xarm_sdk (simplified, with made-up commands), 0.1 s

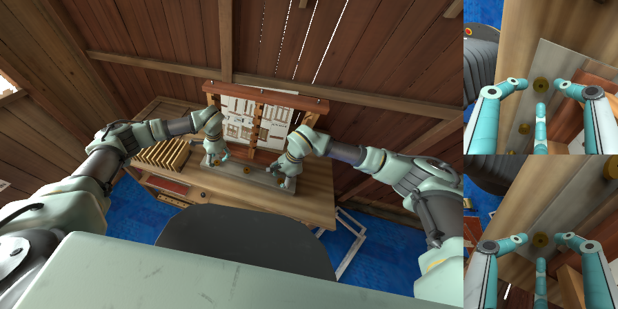R 449 -149 85, 0 0 -100, 100 1 0, 49, tips 0 -33 147, 28 16 147, -28 16 146. L 499 149 86, 0 0 -100, 76 65 0, 48, tips 0 33 147, 28 -16 147, -28 -16 147. Base. Camera 100 12 668, 60 10 -80, 16 -99 0
right.set_servo_cartesian([448.8, -148.6, 85.2, 180.0, -0.2, 90.5])
right.set_gripper_position(292)
right.move_thumb(0.0, -32.7, 146.6)
right.move_index(27.8, 16.3, 146.5)
right.move_middle(-28.0, 16.4, 146.4)
left.set_servo_cartesian([499.1, 149.1, 85.7, -180.0, 0.1, 130.4])
left.set_gripper_position(288)
left.move_thumb(0.0, 32.5, 146.8)
left.move_index(27.6, -15.9, 146.5)
left.move_middle(-27.6, -16.0, 146.7)
base.move(0.0, 0.0, 0.0)

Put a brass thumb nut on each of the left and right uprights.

right.set_servo_cartesian([448.7, -147.9, 67.9, 179.9, -0.2, 90.5])
right.set_gripper_position(293)
right.move_thumb(0.0, -32.6, 147.0)
right.move_index(28.0, 16.6, 146.6)
right.move_middle(-28.0, 16.6, 147.0)
left.set_servo_cartesian([499.2, 148.9, 67.3, -179.6, -0.1, 130.7])
left.set_gripper_position(289)
left.move_thumb(0.0, 32.8, 146.5)
left.move_index(28.1, -16.3, 147.0)
left.move_middle(-27.8, -16.2, 146.8)
base.move(0.0, 0.1, 0.0)
